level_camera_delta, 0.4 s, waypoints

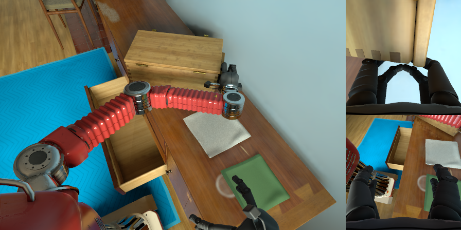R 115 525 62, -47 66 59, 79 0 62, 126, tips 18 -74 147, 18 74 147, -18 74 147, -18 -74 147. L 221 584 585, 11 26 96, 6 -97 25, 16, tips 19 10 145, 18 -22 147, -18 -5 145, -18 5 145. Camera 1489, 0 85 53, 100 0 0

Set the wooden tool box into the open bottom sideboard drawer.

R499500500500500500500 L395496386500537501485t500485492i500543475m500532478r500468478
